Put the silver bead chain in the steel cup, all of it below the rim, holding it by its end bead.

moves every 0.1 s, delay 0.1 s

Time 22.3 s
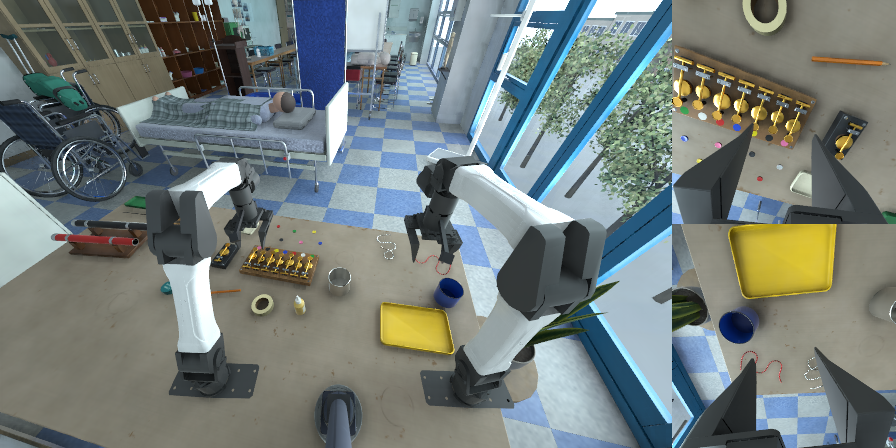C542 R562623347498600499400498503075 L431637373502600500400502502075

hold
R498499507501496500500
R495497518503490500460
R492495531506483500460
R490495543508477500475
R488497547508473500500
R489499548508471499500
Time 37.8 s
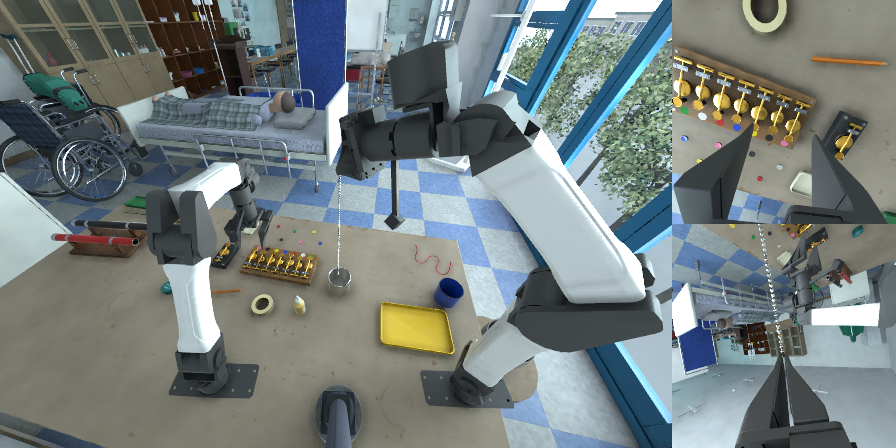C542 R501555353432539562433501426004 L431637373502600500400502502075

R503553498491502492500
R501565499489502490500
R500569500489502489500
R500569500489502489500
R501569500490502490500
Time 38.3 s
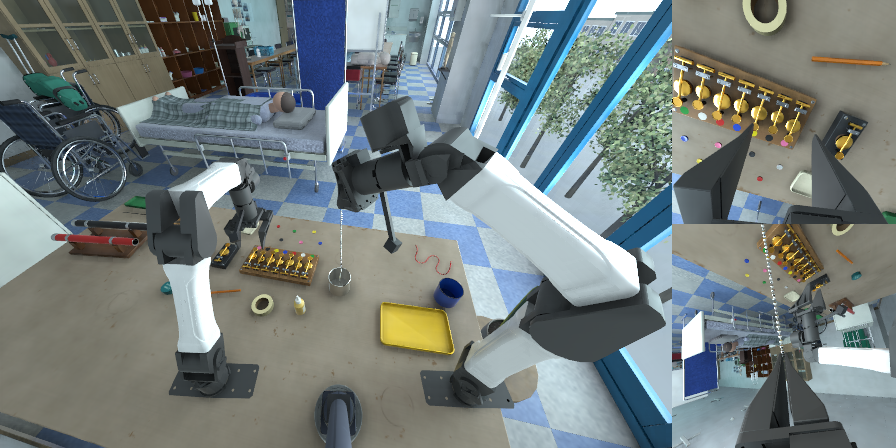C542 R501582352441560554433501426004 L431637373502600500400502502075

R501567501490502490500
R500568503490502490500
R499571505490502490500
R497579507489502489500
R496587508487502487500
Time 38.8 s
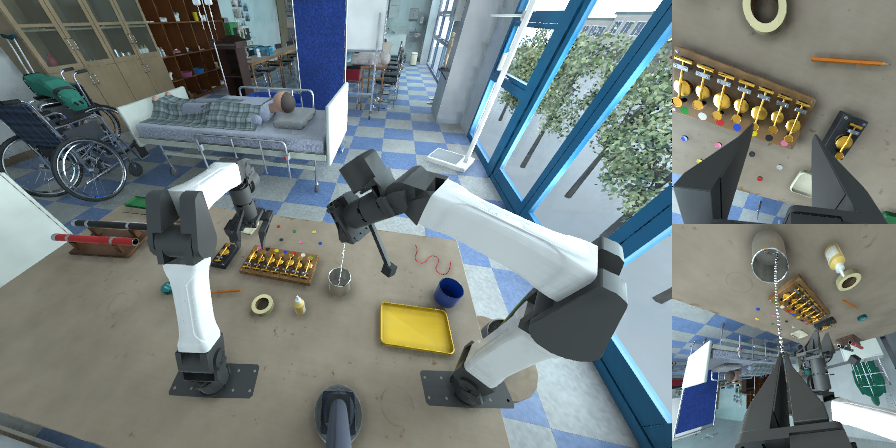C542 R503608350452576544433501426004 L431637373502600500400502502075

R496590508486502485500
R496588507486502486500
R497584506487502487500
R498577505488502488500
R500569505489502489500
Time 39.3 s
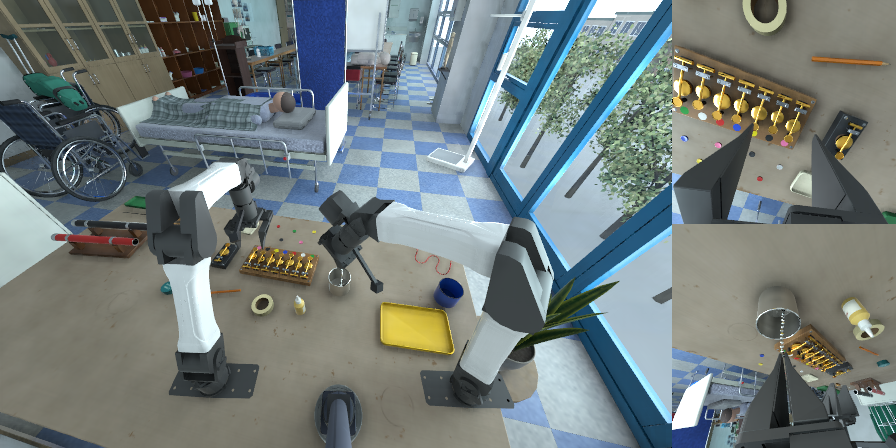C542 R502638351468590529433501426004 L431637373502600500400502502075

R500556505491502491500
R500545505493502494500
R500530505496502496500
R499518505
hold
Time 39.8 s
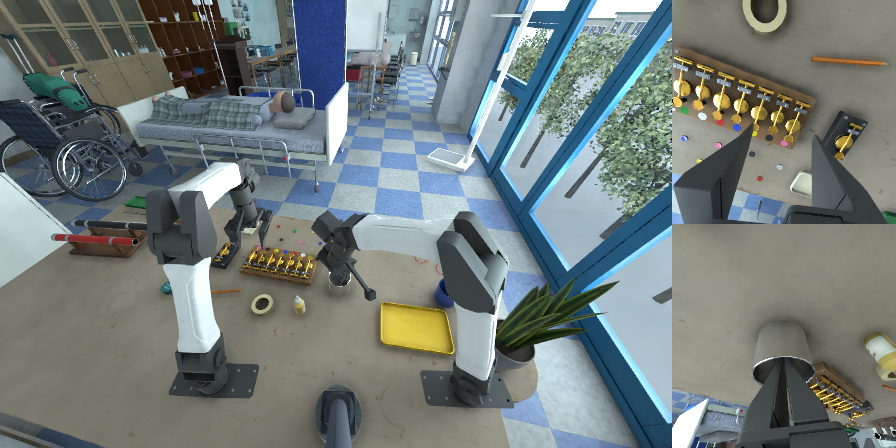C542 R502653351478595521433500426004 L431637373502600500400502502075

hold
hold
R499508504500502500510
hold
R499508504
hold
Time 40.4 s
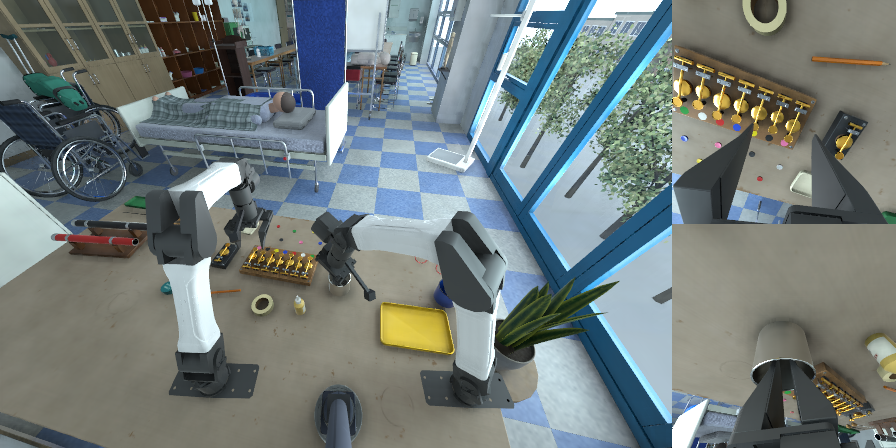C542 R502653351477595521433501426014 L431637373502600500400502502075

R499505504
R500490503
R500472502499502500500
R499451502498502499500
R498434502497502498540
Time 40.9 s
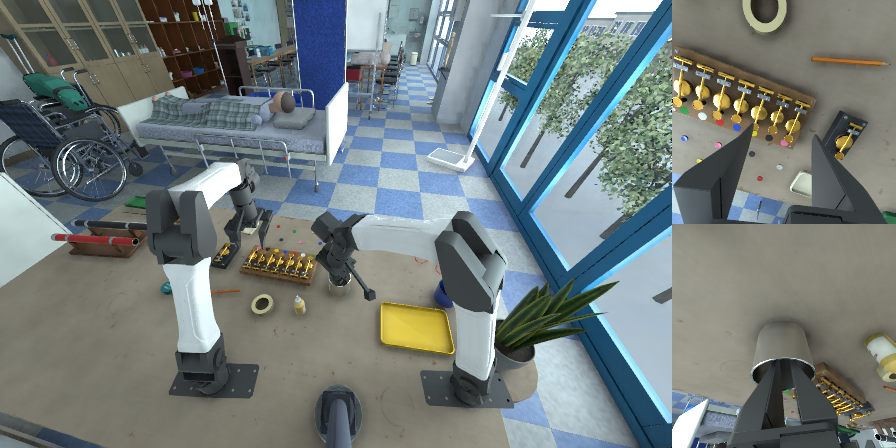C542 R502652351478595521433501426014 L431637373502600500400502502075

R500429500495502495540
R506435494492502492540
R513455488489502489537
R519476483486502486500
R520493482
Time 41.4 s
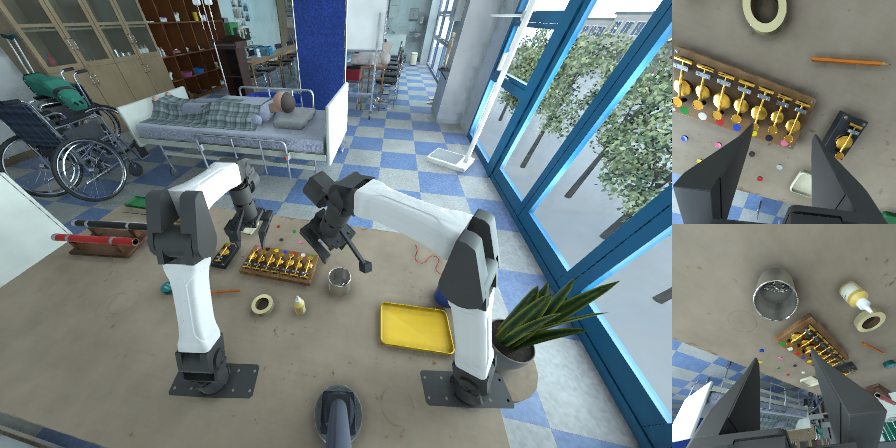C542 R497622356474593524433501426075 L431637373502600500400502502075

hold
hold
hold
hold
hold
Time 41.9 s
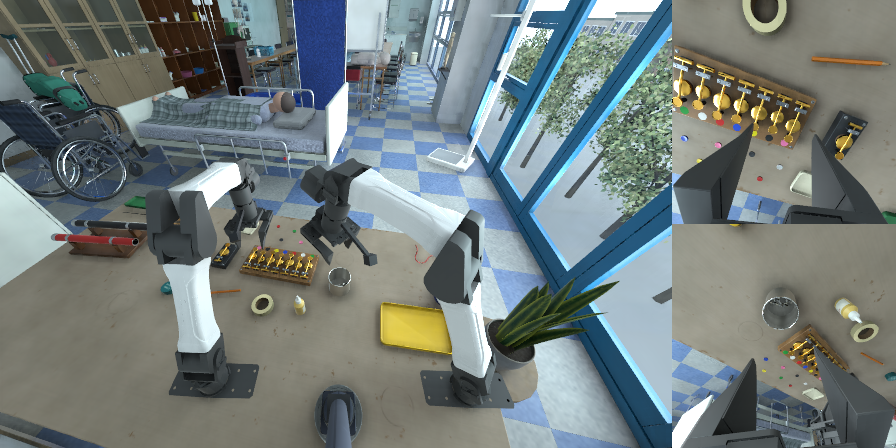C542 R502621352483597516433500426075 L431637373502600500400502502075

hold
hold
hold
hold
hold
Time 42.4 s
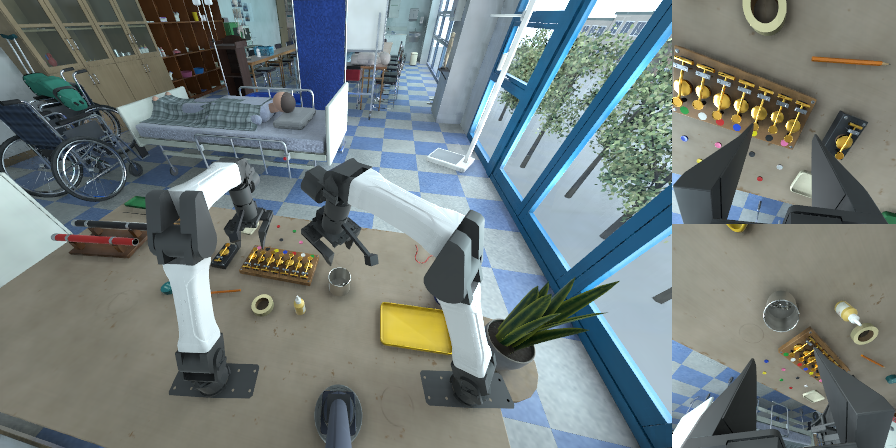C542 R502621352483597516433500426075 L431637373502600500400502502075

hold
hold
hold
hold
hold
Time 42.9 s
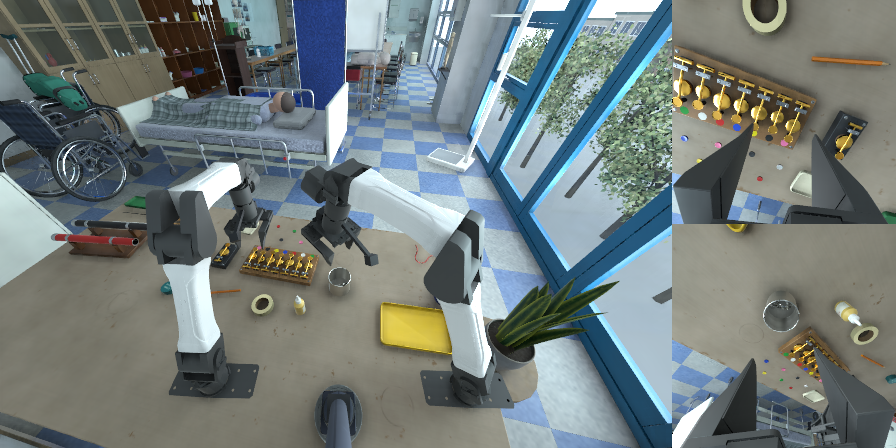C542 R502621352483597516433500426075 L431637373502600500400502502075

done
